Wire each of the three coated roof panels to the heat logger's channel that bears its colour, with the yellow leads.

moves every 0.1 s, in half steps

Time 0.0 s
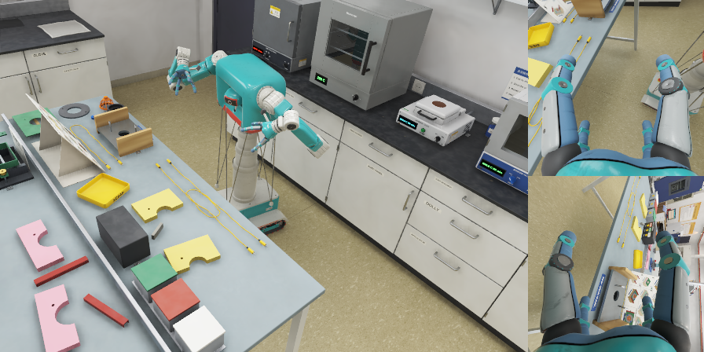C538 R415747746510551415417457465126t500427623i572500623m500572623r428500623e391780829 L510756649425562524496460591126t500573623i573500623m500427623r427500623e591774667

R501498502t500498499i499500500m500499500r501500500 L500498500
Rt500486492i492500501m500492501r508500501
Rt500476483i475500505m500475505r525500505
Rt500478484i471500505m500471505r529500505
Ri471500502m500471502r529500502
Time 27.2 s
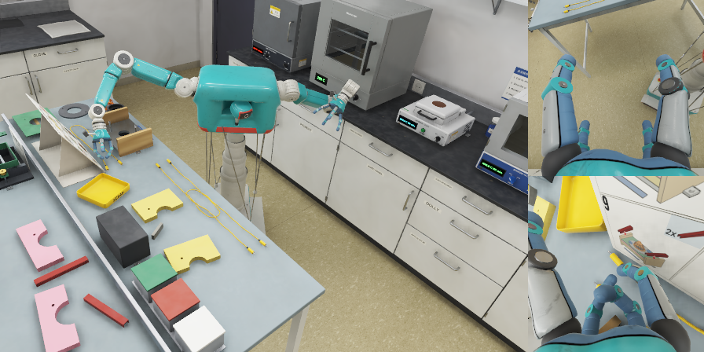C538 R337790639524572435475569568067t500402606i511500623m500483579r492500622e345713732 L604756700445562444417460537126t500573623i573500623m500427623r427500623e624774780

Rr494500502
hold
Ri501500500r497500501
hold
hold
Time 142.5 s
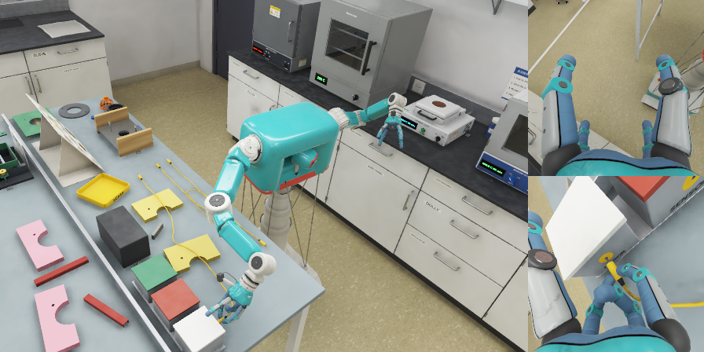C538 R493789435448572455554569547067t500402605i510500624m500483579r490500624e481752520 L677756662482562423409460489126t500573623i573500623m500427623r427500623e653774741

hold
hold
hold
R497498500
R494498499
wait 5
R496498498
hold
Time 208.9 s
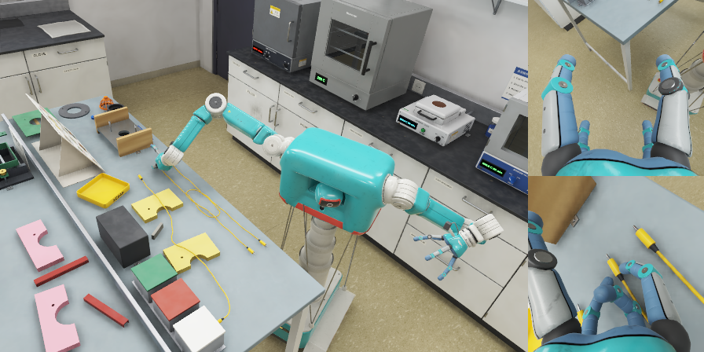C538 R401798639456571555544571444067t500402605i515500623m500483579r485500623e468720651 L664756478423562486454460579126t500573623i573500623m500427623r427500623e727774532

R497500505
R495504509
R495508509
R497508505
R497506502
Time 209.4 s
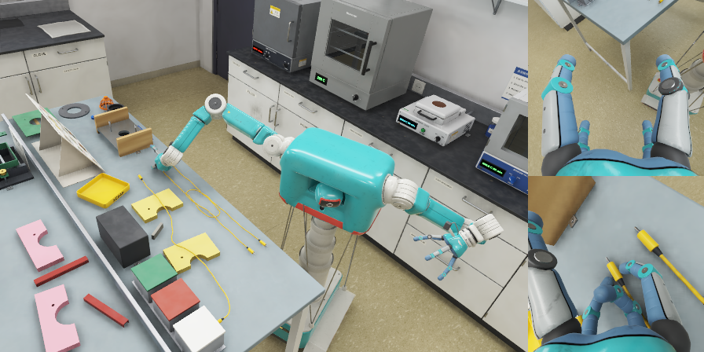C538 R399799640456571555544571444067t500402605i515500623m500483579r485500623e468721651 L664756478423562486454460579126t500573623i573500623m500427623r427500623e727774532

R498504501
hold
Rr499500500
hold
R501500502r498500500
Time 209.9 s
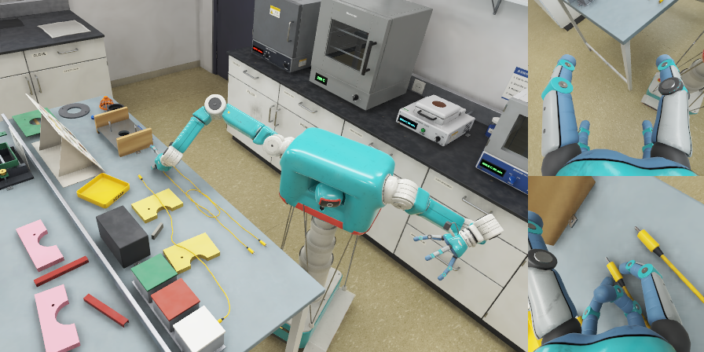C538 R399800640456571555544571445067t500402605i515500623m500483579r485500623e467721651 L664756478423562486454460579126t500573623i573500623m500427623r427500623e727774532

Rr498500501
hold
hold
R500498500r499500502
Rr500500502
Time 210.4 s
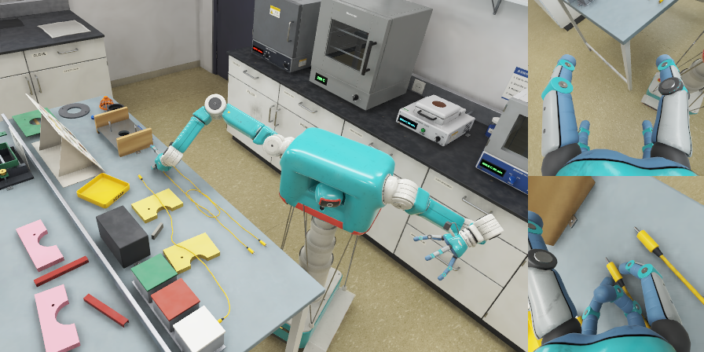C538 R399800640456571555544571445067t500402605i515500623m500483579r485500624e467721651 L664756478422562486454460579126t500573623i573500623m500427623r427500623e727774532

R498498501
R498498501r500500501
Rr499500500
Rr498500498
Rr496500498
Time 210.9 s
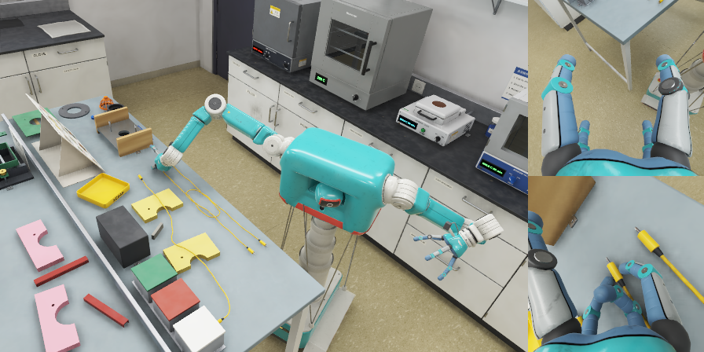C538 R399799640456571555544571444067t500402605i515500623m500483579r485500624e467721651 L664756478423562486454460579126t500573623i573500623m500427623r427500623e727774532

Rr498500498
Ri493500500r506500500
Rr508500500
Rr508500500
Rr504500500
